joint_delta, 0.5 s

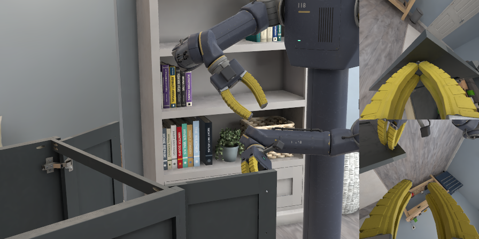R joints 70 10 -65 72 -108 88 160, 638 127 1019, -17 67 -73, -68 45 58, 33. L joints 29 10 -62 85 103 118 102, 634 132 779, 73 56 -39, 63 -32 71, 0. Camera 1824 971 1341, -70 -67 -23, -69 72 -3

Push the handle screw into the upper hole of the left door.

R500500500500500500500567 L485445492515412580427538
